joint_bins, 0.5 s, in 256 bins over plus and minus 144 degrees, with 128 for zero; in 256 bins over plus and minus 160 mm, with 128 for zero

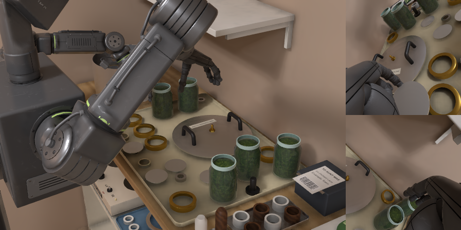R joints 138 9 -121 105 93 -59 93, 491 34 305, 0 0 -100, 100 0 0, 81, tips 13 -10 103, 18 89 104, 3 90 105, -11 90 102, -24 88 86. L joints 64 79 -72 93 113 -57 -51, 487 378 125, -1 0 -100, -57 82 0, 42, tips 13 -2 104, 13 -76 105, 5 -37 56, -8 -35 50, -18 -34 45. Torso joints 794. Base. Camera -120 -899 832, 43 76 -49, 86 -51 -3

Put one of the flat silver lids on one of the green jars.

128 128 128 128 128 128 128 255 128 128 128 128 128 128 128 128 128 128 128 128 128 128 128 136 117 127 110 123 124 134 86 129 130 128 128 125 128 128 128 130 128 128 129 129 128 129 128 128 128 128
